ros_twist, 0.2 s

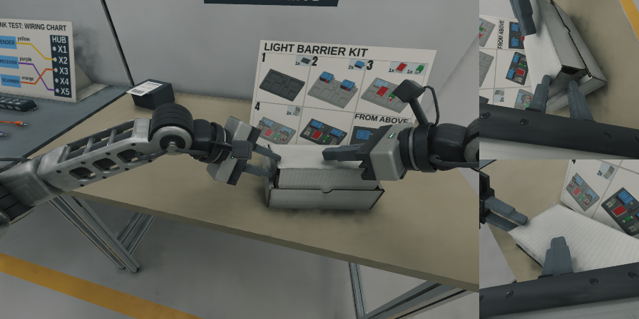R 455 -110 132, 48 67 -57, 81 -58 0, 0. L 435 5 103, 37 -74 -57, -55 33 -77, 28. Base. Head 10 42. Camera 122 14 393, 73 13 -67, 17 -98 0

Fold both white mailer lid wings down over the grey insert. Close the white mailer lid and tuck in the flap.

right_twist: {linear: {x: 0.004, y: 0.000, z: -0.019}, angular: {x: 0.00, y: 0.00, z: 0.05}}
right_gripper: {position: 0.000}
left_twist: {linear: {x: -0.017, y: 0.027, z: 0.023}, angular: {x: -0.01, y: -0.01, z: 0.05}}
left_gripper: {position: 0.031}
cmd_vel: {linear: {x: 0.000, y: 0.000}, angular: {z: 0.00}}
head: {pan: 0.00, tilt: 0.00}
